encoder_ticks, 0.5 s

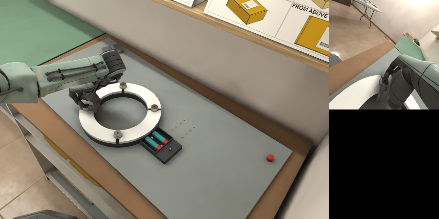R joints 3 14 62 35 -89 -111, 486 94 808, -1 0 -100, -24 97 0, 9, tips 22 36 128, 24 75 130, 8 52 77, -14 50 69. Torso joints 825. Base. Camera 168 -549 1510, 53 45 -72, 68 -73 5
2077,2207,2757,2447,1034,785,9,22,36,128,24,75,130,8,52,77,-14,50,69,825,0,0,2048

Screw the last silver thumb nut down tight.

2096,2059,2947,2466,1256,1148,0,23,45,125,26,64,126,8,54,76,-14,52,67,825,0,0,2048
